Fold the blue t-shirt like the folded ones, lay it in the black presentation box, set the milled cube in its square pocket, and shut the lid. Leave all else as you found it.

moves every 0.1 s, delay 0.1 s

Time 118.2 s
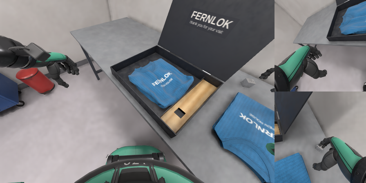C554 R658586326499600501522499598069t515505624i523589626m506589625r490540566l479539560e621520224 L427568315500600500487500401055t515488624i521418625m504418626r487418622l473416609e365530228

R520511525500505499500
R517510524500504499500
R515510523500503499500
R513510521
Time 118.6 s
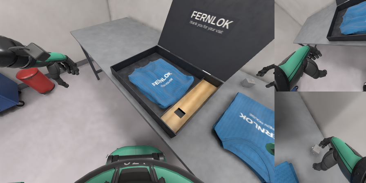C554 R666590336499600500528501596069t515505624i523589626m506589625r490540566l479539560e622530238 L427568315500600500487500401055t515488624i521418625m504418625r487418622l473416609e365530228

R511510519
R510509518
R508509516500501499500
R504505510
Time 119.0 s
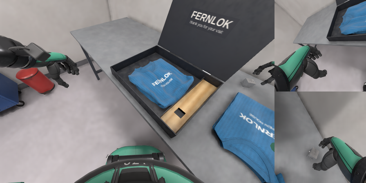C554 R671595343499600500529500596069t515505624i523589626m506589625r490540566l479539560e619538250 L427568315500600500487500401055t515488624i521418625m504418625r487418622l473416609e365530228

hold
hold
hold
hold
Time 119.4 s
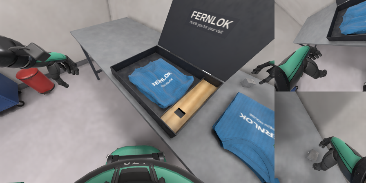C554 R671596345500600500529500596069t515505624i523589626m506589625r490540566l479539560e617539254 L427568315500600500487500401055t515488624i521418625m504418626r487418622l473416609e365530228

hold
R500500501
hold
hold
hold
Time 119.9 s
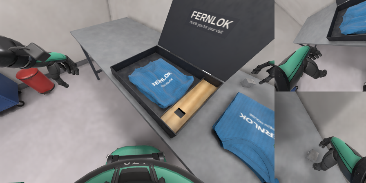C554 R671596345500600500529500596069t515505624i523589626m506589625r490540566l479539560e617539254 L427568315500600500487500401055t515488624i521418625m504418625r487418622l473416609e365530228

R500503501t500504500i500496500m500495500
R500506501
R500509501t500504500i500496500
R500510500501501500500t500503500i500499500
R499512501t500511500i500495500m500495499r500500498l500501498
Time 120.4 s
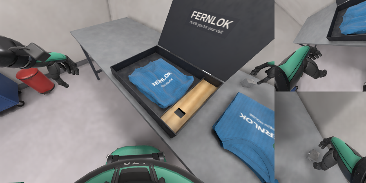C555 R671598346500600500529500596061t515509624i523585626m506584625r490540566l479539560e617540255 L427568315500600500487500401055t515488624i521418625m504418626r487418622l473416609e365530228

R500513501500501500500t500502500i500499500m500498500r500500499l500501500
R500512501t500499500m500501500l500500501
R499511501t500495500r500500501
R500509501m500501500
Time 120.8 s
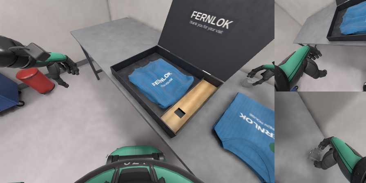C554 R671603346500600500530500595054t515513625i523583626m506582625r490540565l479540559e616542256 L427568315500600500487500401055t515488624i521418625m504418625r487418622l473416609e365530228

R500508501
hold
hold
hold
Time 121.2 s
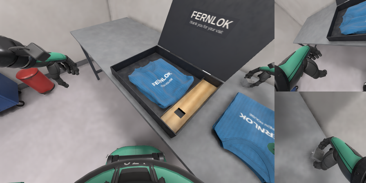C554 R671607346500600500530500595058t515510625i523583626m506583625r490540566l479539560e615544258 L427568315500600500487500401055t515488624i521418625m504418626r487418622l473416609e365530228

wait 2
R500500500t500505500i500495500m500495500
hold
Rm500495500
Rt500504500i500495500m500495500
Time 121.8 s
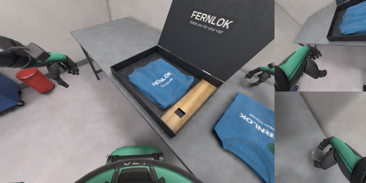C554 R671606346500600500530500595050t515514625i523579626m506579625r490540566l479539560e615544258 L427568315500600500487500401055t515488624i521418625m504418626r487418622l473416609e365530228

Rt500504500i500495500m500495500
Rt500504500i500495500m500495500
Rt500504500i500494500m500495500
Rt500499500i500494500m500495500
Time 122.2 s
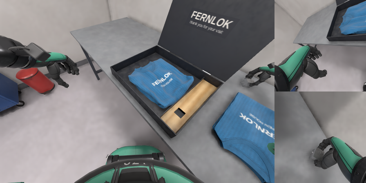C554 R671607346500600500530500595040t515518625i523574626m506573625r490540566l479539560e615544258 L427568315500600500487500401055t515488624i521418625m504418626r487418622l473416609e365530228

Ri500494500m500495500
Rt500504499i500498499m500499499l500500499
Rt501513498i500497499m500498499r500500498l500500498
Rt501520496i499495498m500496498r500500497l501500497
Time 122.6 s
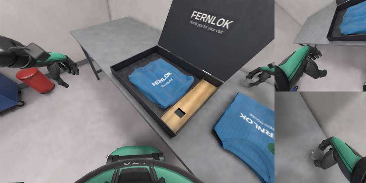C555 R671607346500600500530500595037t515517624i524569625m506570625r490540566l479539560e615544258 L427568315500600500487500401055t515488624i521418625m504418626r487418622l473416609e365530228

Rt501519496i499492498m500493498r500500497
Rt501518496i499491498m500491497r500500497l501501497
Ri499490498r500500497
Rr500500497l500500498
Rr500500497l500500498
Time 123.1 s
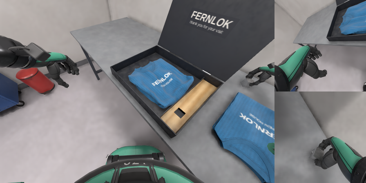C555 R671607346500600500530500595035t515520624i524570625m506570625r490540562l479540556e615544258 L427568315500600500487500401055t515488624i521418625m504418626r487418622l473416609e365530228

hold
Ri499491498r500501497l500501498
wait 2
R500498499r499501499l500501498
hold
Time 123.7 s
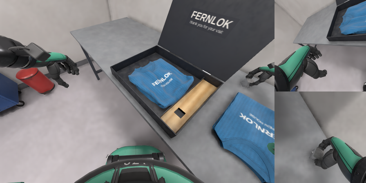C555 R671607346500600500530500595035t515520624i524570625m506570625r490541558l479541553e615544258 L427568315500600500487500401055t515488624i521418625m504418626r487418622l473416609e365530228

hold
Rt502518497r500501499
hold
R499498500
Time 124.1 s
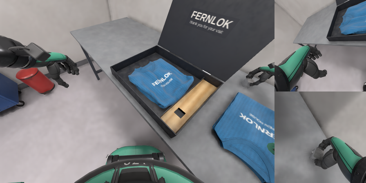C555 R671606346500600500530500595035t515520624i524570625m506570625r490542557l478542551e615544257 L427568315500600500487500401055t515488624i521418625m504418626r487418622l473416609e365530228

R499492500
R500485499500501500500
R499481499
R499480498
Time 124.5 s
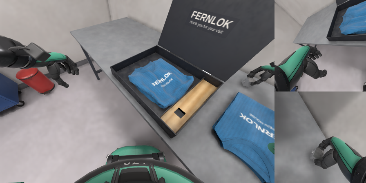C555 R671604346500600500531500595035t515520625i524570625m506570625r490542556l478542551e616543256 L427568315500600500487500401055t515488624i521418625m504418626r487418622l473416609e365530228

R497481496
R495482494500501500500
R492484488500502500500
R488484483
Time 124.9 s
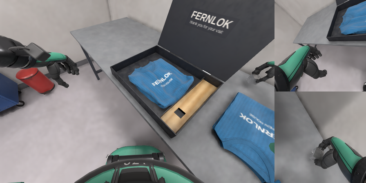C555 R670596345500600500532500595035t515520625i524570625m506570625r490542556l478542551e618539251 L427568315500600500487500401055t515488624i521418625m504418625r487418622l473416609e365530228

R483485478500502501500
R480486475500502501500
R478488472500502501500
R477491472500502501500
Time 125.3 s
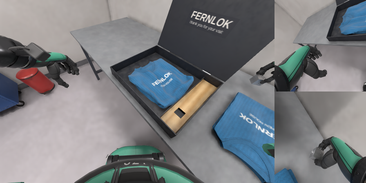C554 R664590337500600500535500594035t515520625i524570625m506570625r490542556l478542551e622530238 L427568315500600500487500401055t515488624i521418625m504418625r487418622l473416609e365530228

R477494474500503501500e498478470
R478495476500504500500e496481472
R478496478500504500500
R476497479499504501500
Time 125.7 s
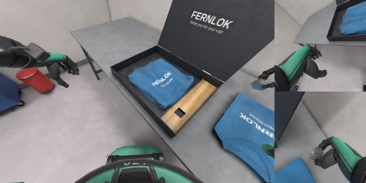C555 R654587326500600501539499592035t515520625i524570625m506570625r490542556l478542551e621519224 L427568315500600500487500401055t515488624i521418625m504418626r487418622l473416609e365530228

R475497481499504501500
R474497482500504501500
R474497483500504500500
R473497484499504500500
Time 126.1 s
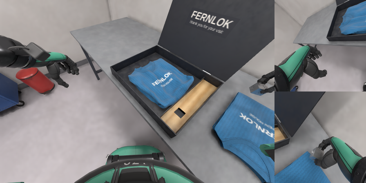C555 R644586317500600501544499590035t515520625i524570625m506570625r490542556l478542551e618511216 L427568315500600500487500401055t515488624i521418625m504418626r487418622l473416609e365530228

R473497485499504501500
R474498487500504501500
R475499488500503500500
R476499489500503500500
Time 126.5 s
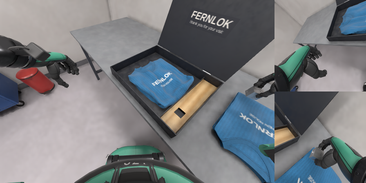C555 R633586311500600501550500587035t515520625i524570625m506570625r490542556l478542551e615506210 L427568315500600500487500401055t515488624i521418625m504418626r487418622l473416609e365530228

R478499490500503501500
R480499491500503501500
R482499492499502500500
R484499493499502500500
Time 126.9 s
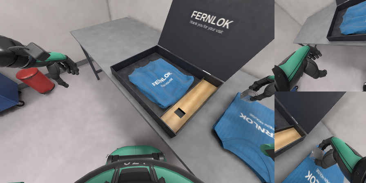C555 R624585307500600501554499584035t515520625i524570625m506570625r490542556l478542551e613504207 L427568315500600500487500401055t515488624i521418625m504418625r487418622l473416609e365530228

R490499496
hold
hold
hold
